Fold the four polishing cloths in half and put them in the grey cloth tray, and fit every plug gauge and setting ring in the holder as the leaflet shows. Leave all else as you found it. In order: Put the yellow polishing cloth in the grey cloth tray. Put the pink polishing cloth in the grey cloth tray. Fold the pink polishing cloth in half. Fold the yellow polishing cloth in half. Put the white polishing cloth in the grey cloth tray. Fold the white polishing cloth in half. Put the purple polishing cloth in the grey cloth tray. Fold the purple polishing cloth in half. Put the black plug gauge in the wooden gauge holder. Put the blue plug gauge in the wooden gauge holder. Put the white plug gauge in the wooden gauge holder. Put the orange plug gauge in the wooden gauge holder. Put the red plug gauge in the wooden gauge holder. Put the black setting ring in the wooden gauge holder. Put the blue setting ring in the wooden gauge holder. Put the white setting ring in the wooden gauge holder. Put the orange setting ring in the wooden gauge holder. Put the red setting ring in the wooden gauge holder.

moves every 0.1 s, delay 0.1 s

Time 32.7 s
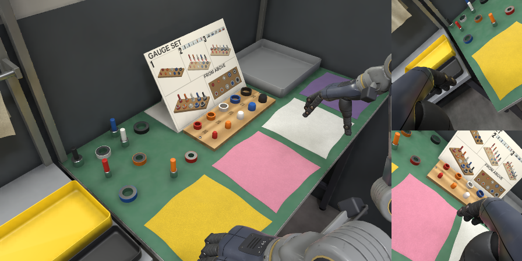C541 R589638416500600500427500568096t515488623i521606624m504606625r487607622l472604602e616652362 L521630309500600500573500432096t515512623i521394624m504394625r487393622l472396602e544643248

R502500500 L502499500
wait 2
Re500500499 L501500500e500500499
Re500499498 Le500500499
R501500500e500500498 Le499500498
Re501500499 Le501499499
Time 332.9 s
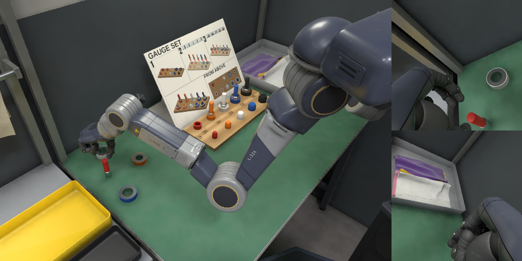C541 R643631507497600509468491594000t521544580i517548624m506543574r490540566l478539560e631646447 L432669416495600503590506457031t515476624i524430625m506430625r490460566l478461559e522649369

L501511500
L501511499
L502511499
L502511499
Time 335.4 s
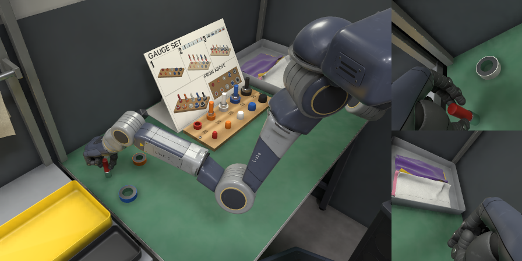C541 R643631507497600509468491594000t521544580i517548624m506543574r490540566l478539560e631646447 L433680416494600503590506457015t515468624i524437625m507439625r490460566l478461559e526651369

Lt500496500i500504500m500505500
Lt500501500i500504500m499500500
Li500504500
Li500505500m500499499
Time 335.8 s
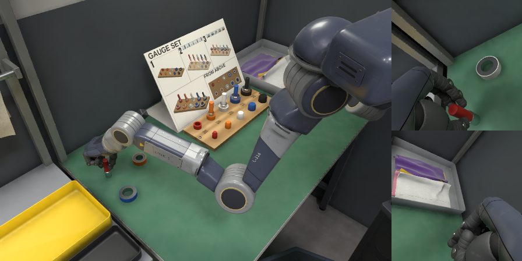C541 R643631507497600509468491594000t521544580i517548624m506543574r490540566l478539560e631646447 L433680416494600503590506457013t515468625i524441625m506440626r490460566l478461559e526651369

Lt500494499i499500500m500503499
Lt501489498i499501499m500506499r500500498l501499498
Lt501491498m500505499r500500497
Lt500492498i499504498m500505498l501499497
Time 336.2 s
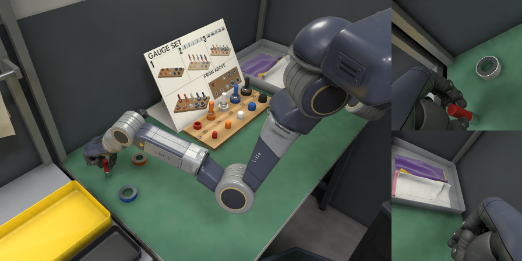C541 R643631507497600509468491594000t521544580i517548624m506543574r490540566l478539560e631646447 L433680416494600503590506457010t516466625i523441625m506441626r490460564l479461558e526651369

Lt500492497i499505498m500506497r500500497
Lt500491497r500500497l500500498
L501497499t500490497l500500498
L501491499r500500497l500500498
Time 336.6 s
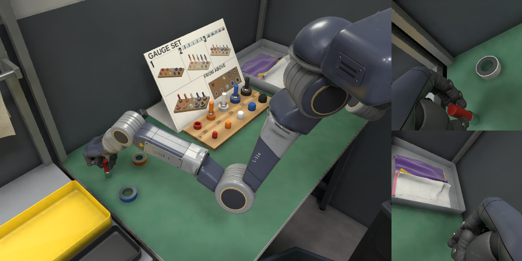C541 R643631507497600509468491594000t521544580i517548624m506543574r490540566l478539560e631646447 L433680416495600503590506457010t515466624i523442625m506442625r490460561l479460555e526651369

L502483499l500499498
L503473499
L506466501r500499497l500499498
L516467509500503500500t500488496m499507497l500499498e494497498
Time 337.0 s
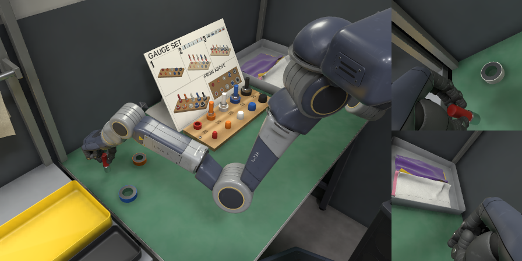C541 R643631507497600509468491594000t521544580i517548624m506543574r490540566l478539560e631646447 L434670416494600503590507457010t515466624i523442625m506442625r490459558l478459553e523650369

L527475518500506500500t500487496i499505499e501500499
L535485524500507500500t500486495i499505498r500499499l500499499e507504503
L538493528500508500500i499506498m500508497
L539496529499508500500t500487496r499499499
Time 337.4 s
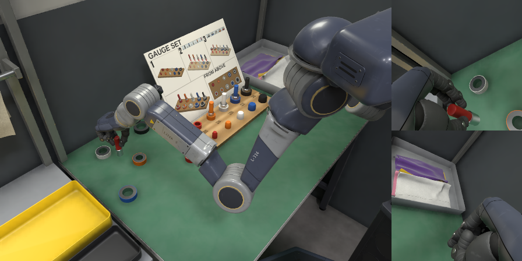C541 R643632507497600509468491594000t521544580i517548624m506543574r490540566l478539560e631646447 L445663425494600503586507449009t515466624i523442625m506442625r490458557l478458551e525651369

L539497529499508500500m500508496r499499499
L539497528500508499500
L538496528500509499500
L538496528500509500500
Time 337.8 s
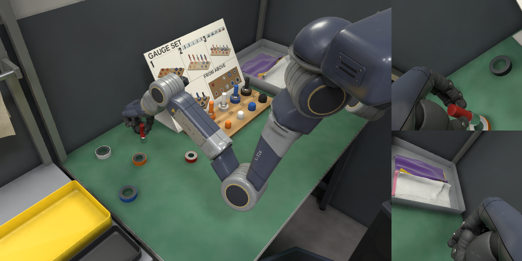C541 R643631507497600509468491594000t521544580i517548624m506543574r490540566l478539560e631646447 L464662439495600503578506438009t515466624i523442625m506442625r490457556l478458551e531654373

L539497528500508500500
L539497528500508500500e502500504
L538496529500508500500
L538496528500508499500
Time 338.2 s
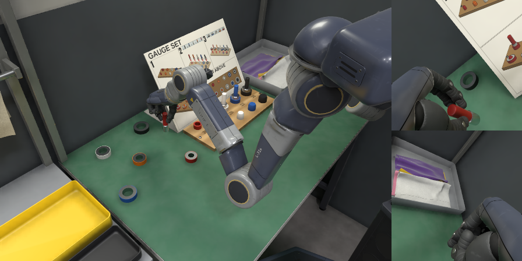C541 R643632507497600509468491594000t521544580i517548624m506543574r490540566l478539560e631646447 L480661452495600503570506428009t515466624i523442625m506442625r490457556l478458551e533655375

L538497528500508499500
L537500529500508500500
L535504528500507500500
L527513524501505500500
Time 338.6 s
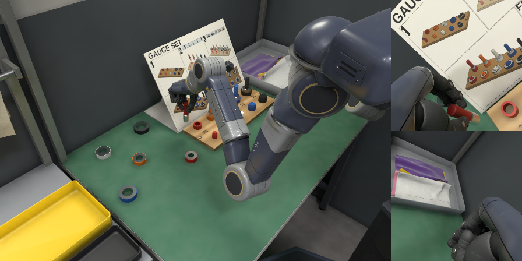C541 R643632507497600509468491594000t521544580i517548624m506543574r490540566l478539560e631646447 L495661463496600503562505421009t515466624i523442625m506442625r490457556l478458551e532654378

L518520519501502500500
L511519513
L507513508i500504499r500499500
L504506503
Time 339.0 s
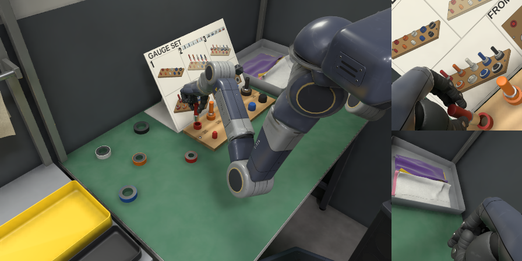C541 R643632507497600509468491594000t521544580i517548624m506543574r490540566l478539560e631646447 L502669471496600504559506420009t515466624i523442625m506442625r490457556l478458551e535655380

hold
hold
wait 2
L499499499
L499499498
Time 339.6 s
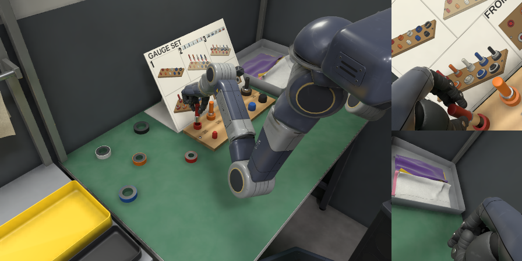C541 R643632507497600509468491594000t521544580i517548624m506543574r490540566l478539560e631646447 L502670472496600504559506420009t515466624i524442625m506442625r490457556l478458551e535655380

hold
hold
hold
L502501500
L502503500
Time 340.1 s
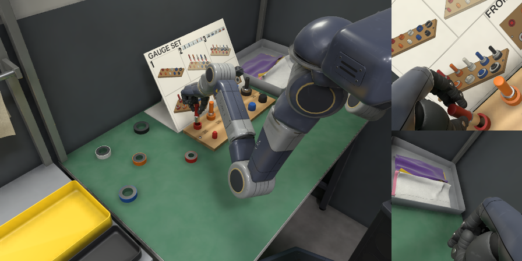C541 R643632507497600509468491594000t521544580i517548624m506543574r490540566l478539560e631646447 L502670471496600504559506420009t515466624i524442625m506442625r490457556l478458551e536655380

L502504499
L501504499
L501503499
L501503499e497499498
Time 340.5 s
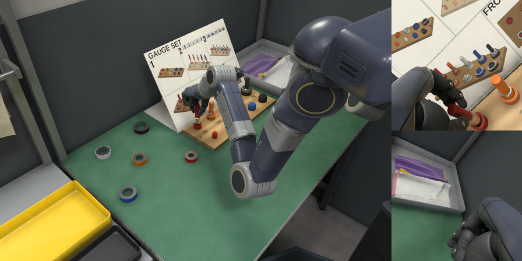C541 R644632507497600509468491594000t521544580i517548624m506543574r490540566l478539560e631646447 L503671472496600504559506420009t515466624i524442625m506442625r490457556l478458551e537656379

L501503499e497499499
L500502499
L501502499
L501503499
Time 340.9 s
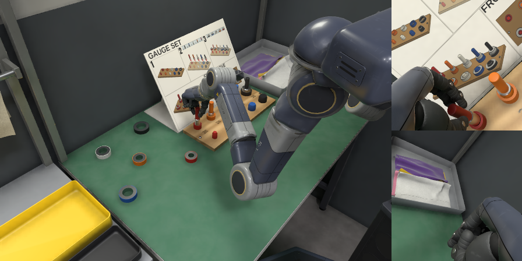C541 R643632507497600509468491594000t521544580i517548624m506543574r490540566l478539560e631646447 L503673472496600504559506420009t515466624i524442625m506442625r490457556l478458551e537656379

L501503499
L500503499
L500503499
L501502499
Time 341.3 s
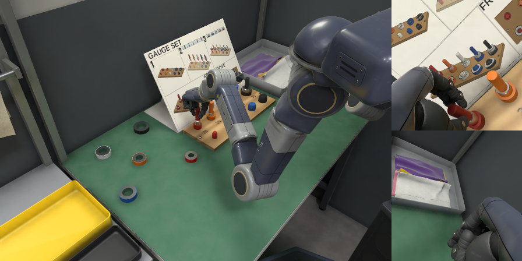C541 R644632507497600509468491594000t521544580i517548624m506543574r490540566l478539560e631646447 L503675472496600504559506420009t515466624i524442625m506442625r490457556l478458551e538656378

L501502499
L501502499
L500503499
L500503499
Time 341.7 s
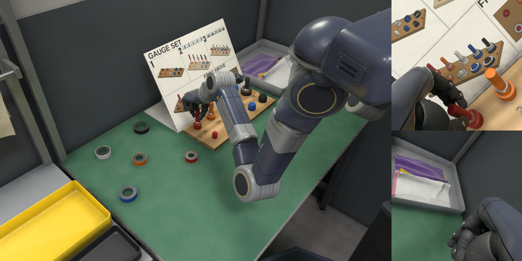C541 R643632507497600509468491594000t521544580i517548624m506543574r490540566l478539560e631646447 L503676472496600504559506420009t515466624i524442625m506442625r490457556l478458551e538656378

hold
L500499499
hold
hold
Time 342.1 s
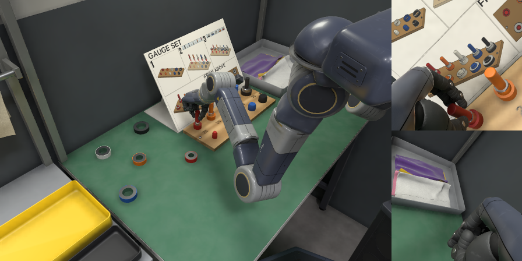C541 R644632507497600509468491594000t521544580i517548624m506543574r490540566l478539560e631646447 L502676472496600504559506420009t515466624i524442625m506442625r490457556l478458551e538656378

hold
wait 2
L501500499t499489497
Lt500495499i499502500m500503499
Lt500501500i500499500m500499500
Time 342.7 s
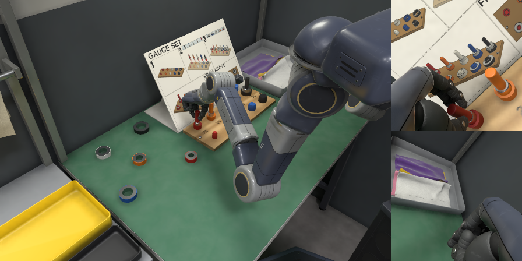C541 R644632507497600509468491594000t521544580i517548624m506543574r490540566l478539560e631646447 L502677472496600504559506420009t515466624i524442625m506442625r490457556l478458551e539656378

Lt500502500i500498500m500498500
Lt500503500i500497500m500497500
Lt500504500i500496500m500496500
Lt500510500i500490500m500489500r500502503l501502502
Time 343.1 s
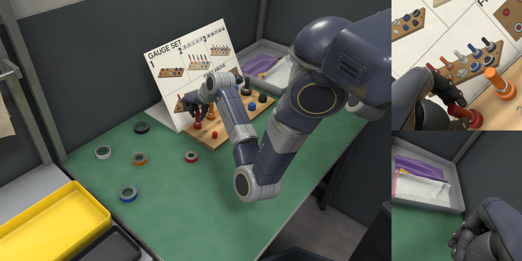C541 R643632507497600509468491594000t521544580i517548624m506543574r490540566l478539560e631646447 L503677472496600504559506420014t515469624i524439625m506439625r490457556l478458551e539656378

Lt500517500i500482500m500482500r500501503l500501503
Lt500523500i500476500m500477500r500502506l501502505
Lt500521500i500478500m500479500r500500504l500501503
Lr500501503
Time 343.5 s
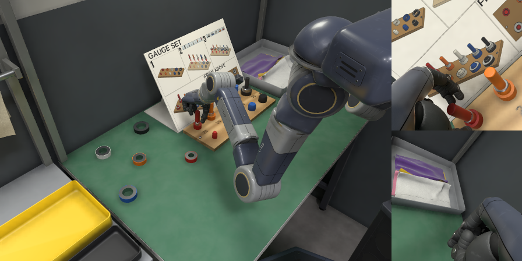C541 R644632507497600509468491594000t521544580i517548624m506543574r490540566l478539560e631646447 L503677471496600504559506420047t515484625i524422626m506422625r490458559l478459554e539656378

Lr500500502l500500502
Lr500500502
Lr500500502
Lr500500502l501500502
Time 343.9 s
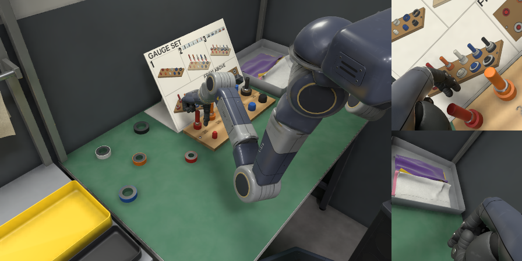C541 R644632507497600509468491594000t521544580i517548624m506543574r490540566l478539560e631646447 L503677472496600504559506420074t515498625i524409625m506409625r490459564l478460557e539656378

L501493499
L501486499
L500476499r500501501l500501501
L498469498
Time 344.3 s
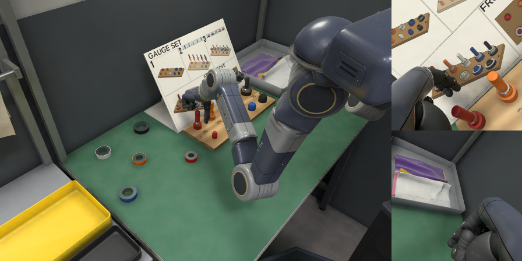C541 R644632507497600509468491594000t521544580i517548624m506543574r490540566l478539560e631646447 L503671471496600504559506420075t515498625i524409625m506409625r490459565l479461559e536655379

L487470491500499500500
L474478481499498499500
L465487475499497499500
L461493473
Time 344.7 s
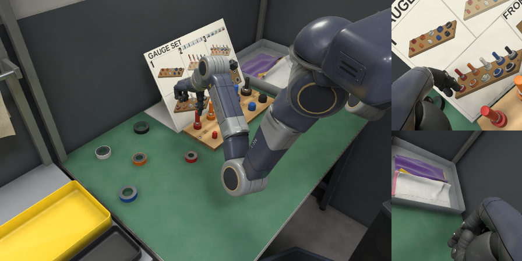C541 R644632507497600509468491594000t521544580i517548624m506543574r490540566l478539560e631646447 L493661465497600504562505421075t515498625i524409625m506409625r490460566l478461560e530654380

L459498475499497500500e489496491
L457500481499496499500
L457503494499497499500
L457506508500497499500
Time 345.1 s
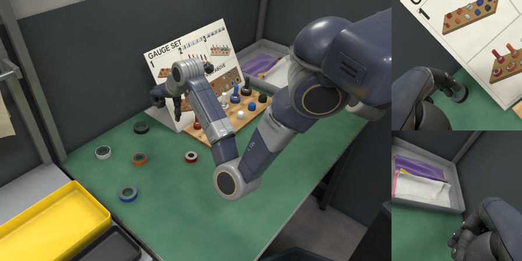C541 R643631507497600509468491594000t521544580i517548624m506543574r490540566l478539560e631646447 L474661458498600502565503424075t515498625i524409625m506409625r490460566l478461560e524651378

L460509519500497500500
L463510526500496500500
L467513529500497500500
L470518527500497500500
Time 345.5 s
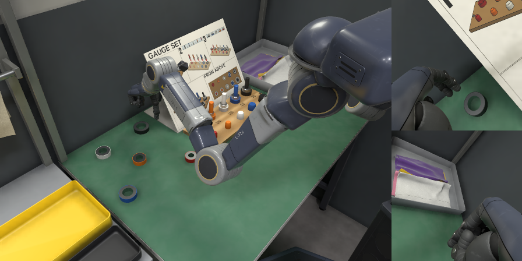C541 R643632507497600509468491594000t521544580i517548624m506543574r490540566l478539560e631646447 L459666466499600501568502427075t515498625i524409625m506409625r490460566l478461560e515645383

L480524518
L492529509
L499527502e504503499
L502522500e503503498
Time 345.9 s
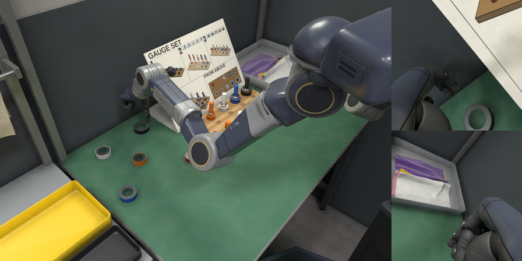C541 R643632507497600509468491594000t521544580i517548624m506543574r490540566l478539560e631646447 L451678473500600501570501428075t515498625i524409625m506409625r490460566l478461560e511641389

L502517499
L502513500
L501511500
L501511499
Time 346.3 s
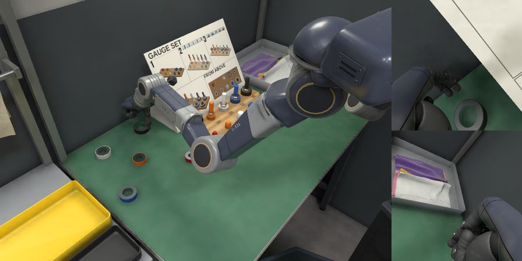C541 R643631507497600509468491594000t521544580i517548624m506543574r490540566l478539560e631646447 L451684473499600501570501428075t515498625i524409625m506409625r490460566l478461560e513642389

L501509499
L501507499
L501505499
L501504499
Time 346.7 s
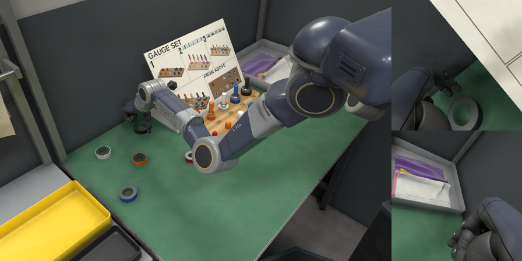C541 R643631507497600509468491594000t521544580i517548624m506543574r490540566l478539560e631646447 L451689473499600501570502428075t515498625i524409625m506409625r490460566l478461560e514643389

L501502500
hold
hold
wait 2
L500500499t500498500i500502500m500502500
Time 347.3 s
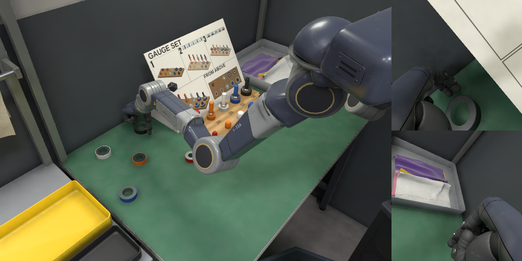C541 R643631507497600509468491594000t521544580i517548624m506543574r490540566l478539560e631646447 L451689473499600501570502428075t515498625i524409625m506409625r490460566l478461560e514643389

L500502499t500496500i500505500m500505500
hold
Lt500496500i500505500m500505500
Lt500496500i500505500m500505500
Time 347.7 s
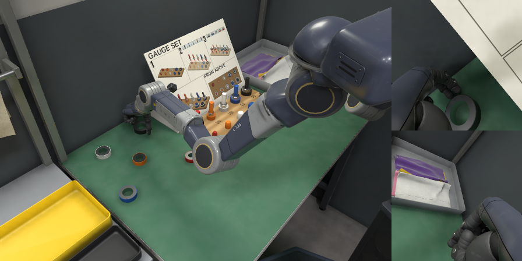C541 R643632507497600509468491594000t521544580i517548624m506543574r490540566l478539560e631646447 L451690473499600501570502428066t515494625i524414625m506414625r490460566l478461560e514643389

Lt500496500i500505500m500505500
Lt500496500i500505500m500505500
Lt500496500i500505500m500505500
Lt500496500i500505500m500505500
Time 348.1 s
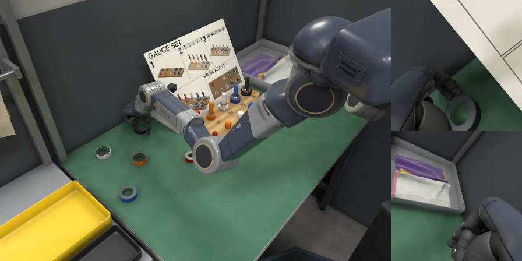C541 R643632507497600509468491594000t521544580i517548624m506543574r490540566l478539560e631646447 L451690473499600501570502428055t515490625i524420625m506420625r490460566l478461560e514643389

Lt500496500i500501500m500501500
Lt500501500m500499500
Lt500494499i499503499m500503499r500500499l501500499
Lt500488498i499507499m500507498r500500497l501500497
Lt501482498i499510499m500510498
Lr500500497l501500497
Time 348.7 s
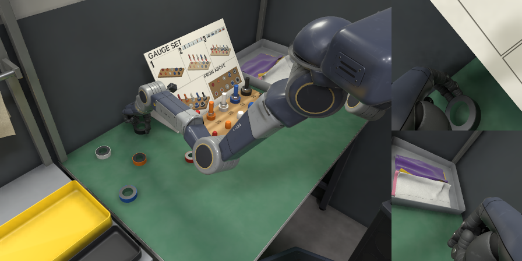C541 R643632507497600509468491594000t521544580i517548624m506543574r490540566l478539560e631646447 L451690473499600501570502428050t515487624i524422625m506422625r490460564l479461557e514643389

Lt501482498i499510499m500510498r500500497l501499497
L501497499
L501495499r500500497l500500498
L501490499r500499497l500500498
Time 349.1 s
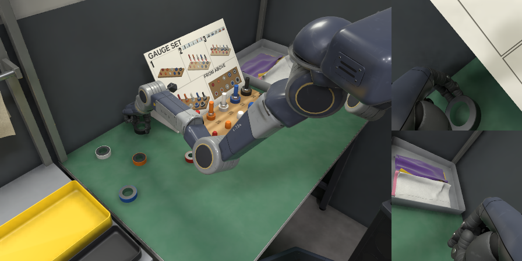C541 R643632507497600509468491594000t521544580i517548624m506543574r490540566l478539560e631646447 L451690473499600501570501428049t515487624i524422625m506422625r490460561l479461555e514643389

L501484500
L501478499
L501471499i499508499r500499498l500499498
L505466496
